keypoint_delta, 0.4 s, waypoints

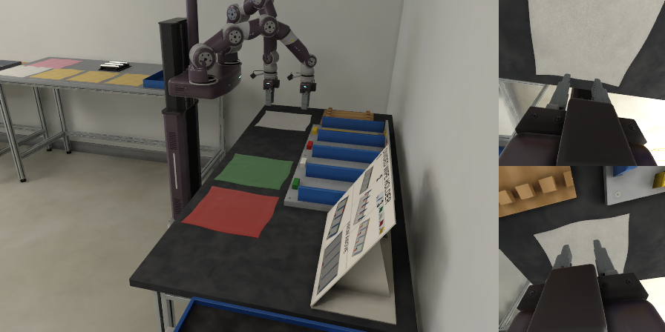R 282 636 2006, 0 100 0, -29 -1 -96, 44. L 107 634 2059, 0 100 0, -28 0 -96, 43. Base. Camera 1567, 0 44 90, 100 0 0

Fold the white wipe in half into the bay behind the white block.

R496577502498500501500501501 L493578502503501499502500500 B500500500
